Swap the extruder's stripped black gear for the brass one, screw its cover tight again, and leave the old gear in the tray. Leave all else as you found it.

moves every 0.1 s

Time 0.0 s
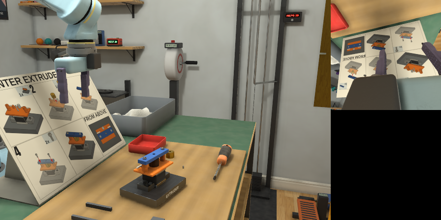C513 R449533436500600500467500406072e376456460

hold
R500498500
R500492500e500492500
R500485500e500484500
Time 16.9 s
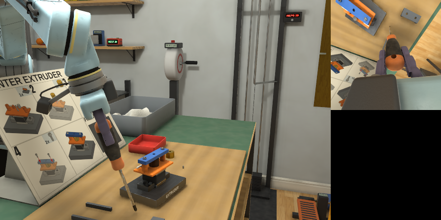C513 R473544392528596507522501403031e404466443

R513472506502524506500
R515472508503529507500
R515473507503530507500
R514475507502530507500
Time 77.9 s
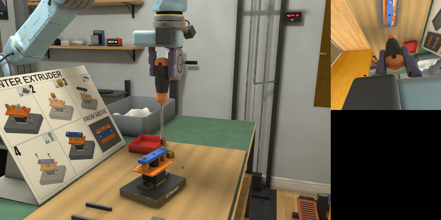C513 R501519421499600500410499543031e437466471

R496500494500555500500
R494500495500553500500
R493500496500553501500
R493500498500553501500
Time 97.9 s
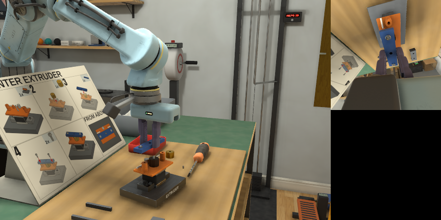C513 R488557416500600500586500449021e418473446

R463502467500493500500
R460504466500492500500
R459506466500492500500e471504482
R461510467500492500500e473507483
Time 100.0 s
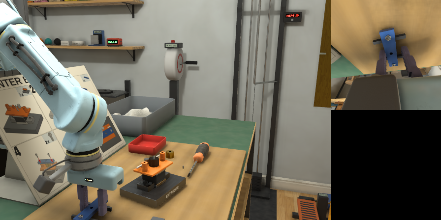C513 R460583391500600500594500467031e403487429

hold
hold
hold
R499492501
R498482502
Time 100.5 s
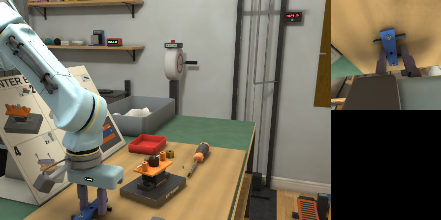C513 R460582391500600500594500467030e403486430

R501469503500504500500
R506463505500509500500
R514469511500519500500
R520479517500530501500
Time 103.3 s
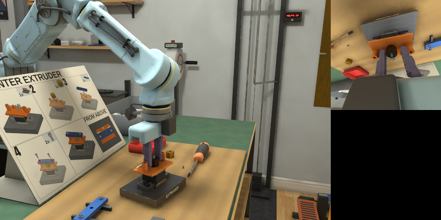C513 R494567418500600500447500415030e433477454

R500500500500500500470
hold
hold
hold
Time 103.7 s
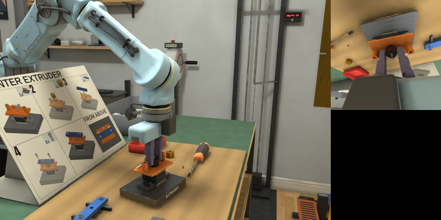C513 R494567418500600500447500415023e432477454

hold
hold
R500491500
R500481500
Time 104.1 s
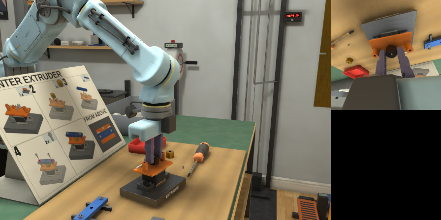C513 R494565418500600500447500415023e432476455

R500473502
R500471507
R498478521e492479511
R496487536e492475516
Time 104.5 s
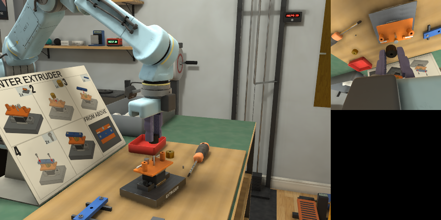C513 R494555423500600500447500415023e429468459

R495501546e496477520
R495511552e500481521
R495515555
R494514554
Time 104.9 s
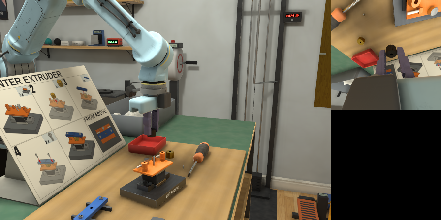C513 R491559448500600500447500415023e429459468

R494515554
R494515555
R495515554
R495515552
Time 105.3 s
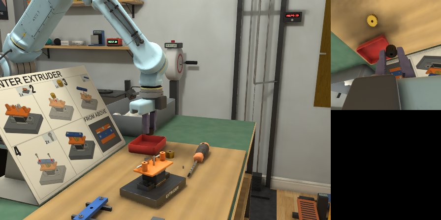C513 R488566472500600500447500415023e432455479

R495515549
R495514544
R497514528
R499515513
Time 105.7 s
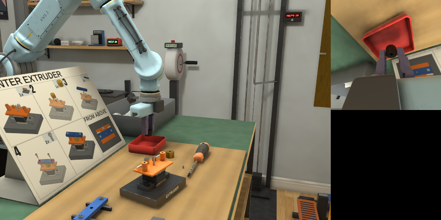C513 R487572487500600500447500415023e437455489

R500509503
R499503501
hold
hold
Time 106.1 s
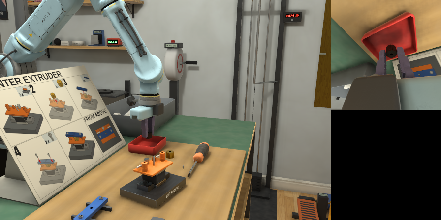C513 R486574488500600500447500415023e439456489

R501507500
R501514500
R500518500
R500516500
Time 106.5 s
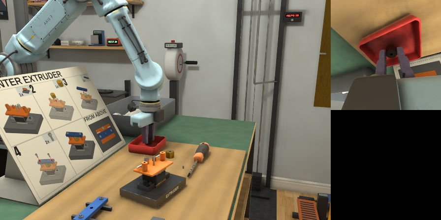C513 R486580488500600500447500415023e442460488

R500511500
R500507500
R500504500
hold
hold
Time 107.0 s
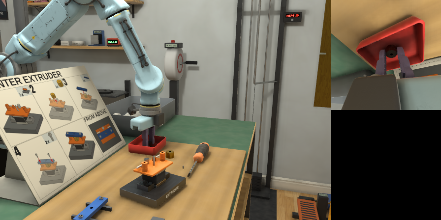C513 R487582488500600500447500415023e443461489

R500500500
hold
hold
hold
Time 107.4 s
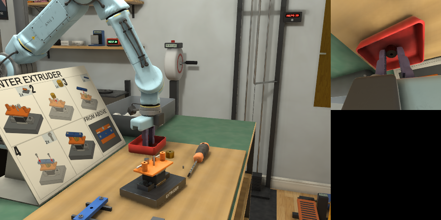C513 R487582488500600500447500415023e443461488

R500500500500500500510
hold
hold
hold
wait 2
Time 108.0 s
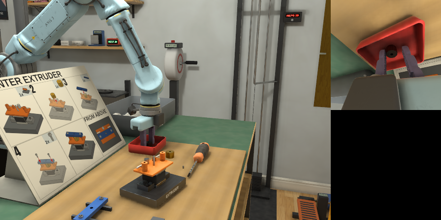C513 R487582488500600500447500415033e443461488

R501494501
R502486502
R504475498
R509469491
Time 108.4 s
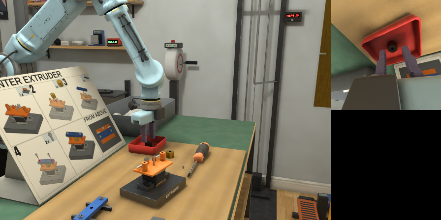C513 R488576488500600500447500415033e440458489

R520478478
R531492467
R533501465
R529503469
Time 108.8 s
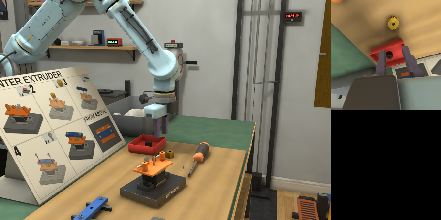C513 R499570476500600500447500415033e441462483

R519508481
R509513491
R502509497
hold
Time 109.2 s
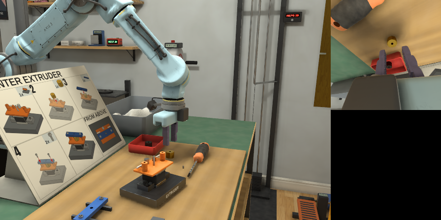C513 R505574471500600500447500415033e444468480

hold
hold
hold
R500510500
R499519500
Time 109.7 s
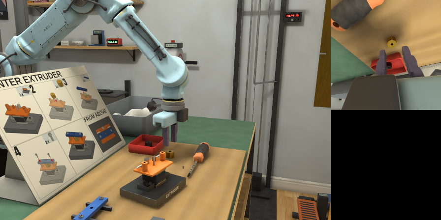C513 R504575471500600500447500415033e445469480

R499521499500501500500
R498517499
R498511499
hold
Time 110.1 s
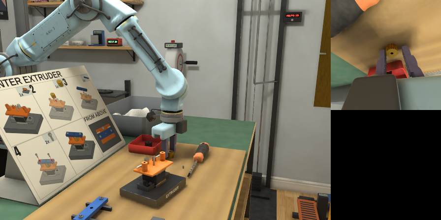C513 R504583470500600500447500415033e447473479

hold
R500500500500500500467
hold
hold
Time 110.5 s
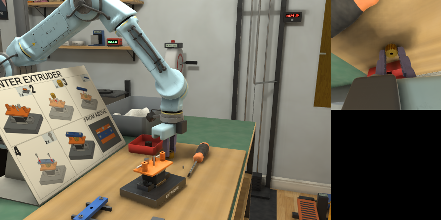C513 R504583470500600500447500415023e447473479

hold
hold
hold
R500492500
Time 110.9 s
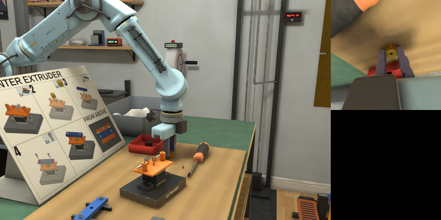C513 R504583470500600500447500415023e447473479

R500483499
R499475495
R498472487
R495474473
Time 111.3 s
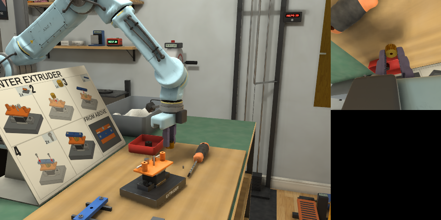C513 R503573467500600500447500415023e443467479

R492478461
R491479453e483497476
R490480452e483499476
R490480452e485500479
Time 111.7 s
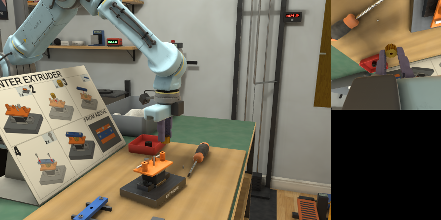C513 R499564448500600500447500415023e436465469

R491481454e488502481
R491481453e489504481
R491483454e490507482
R492493460
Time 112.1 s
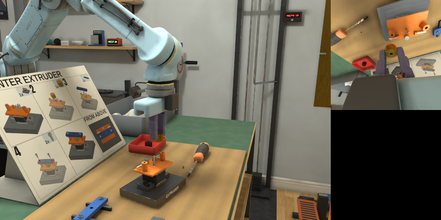C513 R496555427500600500447500415023e431467461

R494504468
R497512481
R499514493
R500510500
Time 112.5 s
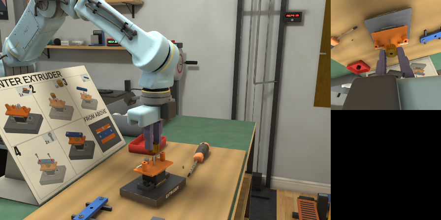C513 R494559418500600500447500415023e431472456

hold
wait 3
R500500500
R500501500
R500502500
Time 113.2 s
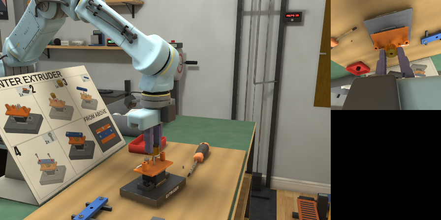C513 R494560418500600500447500415023e431473456

R500503500
R500503500
R500504500
R500505500
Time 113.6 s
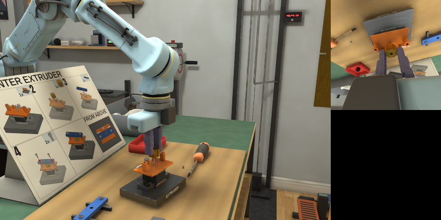C513 R494562418500600500447500415023e431473456

R500506500
R500506500
R500506500
R500505500
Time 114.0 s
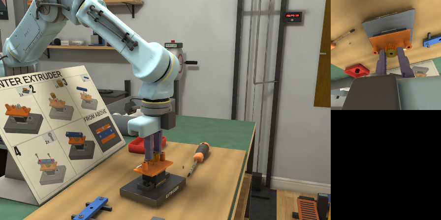C513 R494564418500600500447500415023e432475455

R500505500
R500505500
R500505499
R500504500
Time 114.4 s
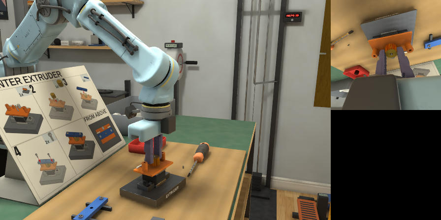C513 R494567418500600500447500415023e432476455

R500503500
R500503500
R500503500
hold
R500500500
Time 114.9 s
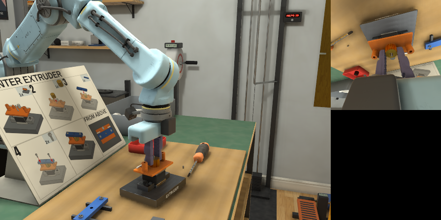C513 R494567418500600500447500415023e433476455

hold
hold
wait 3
R500500500500500500510
R500500500500500500507
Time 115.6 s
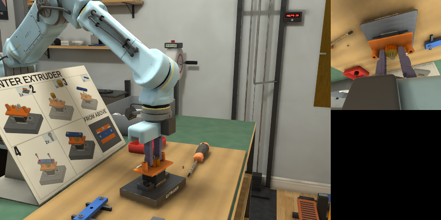C513 R494567418500600500447500415029e433476455

hold
hold
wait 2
R501491501
R500482501500498500500
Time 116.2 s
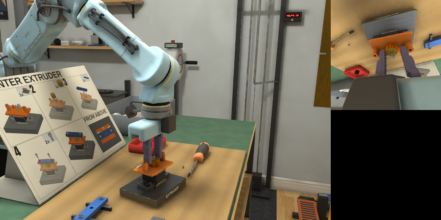C513 R494566418500600500447500415030e432476455

R495477497500491500500
R487478491500482500500
R479489484500470500500
R472501478500460500500
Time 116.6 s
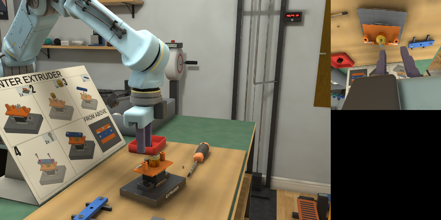C513 R487558414500600500480500402030e426471453

R469508475500455500500
R467508474500452500500
R468507475500453499500
R469507475500454500500
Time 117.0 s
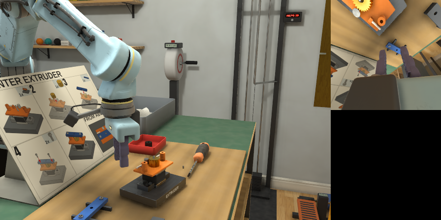C513 R475561404500600500542500409030e415472444

R469507476500455500500
R472507478500458500500e473508481
R475514481500464500500
R480520484500471500500
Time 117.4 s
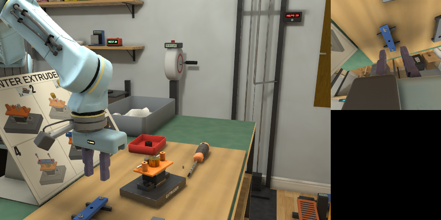C513 R461567393500600500590500456030e403476435

R488522491500482500500
R495520496500493500500
R500512500
R501504500
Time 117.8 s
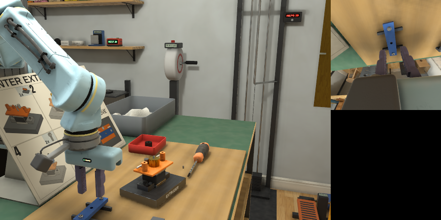C513 R459574391500600500594500467030e402480432

hold
hold
R500500500
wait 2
R500505500
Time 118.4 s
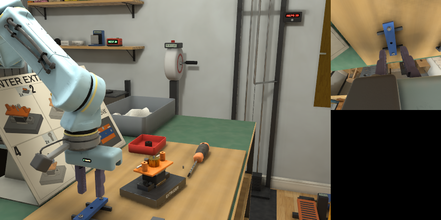C513 R459574391500600500594500467030e402480432

R500511500
R500516500
R500519500
R501515499
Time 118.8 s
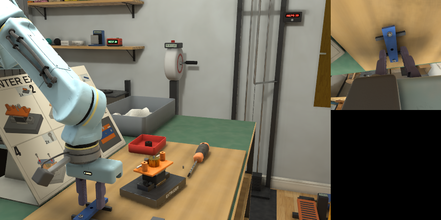C513 R459581391500600500594500467030e403484431

R502510499
R501505499
hold
hold
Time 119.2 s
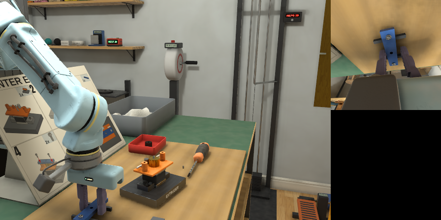C513 R460583391500600500594500467030e404486430

R500500500500500499470
hold
hold
hold
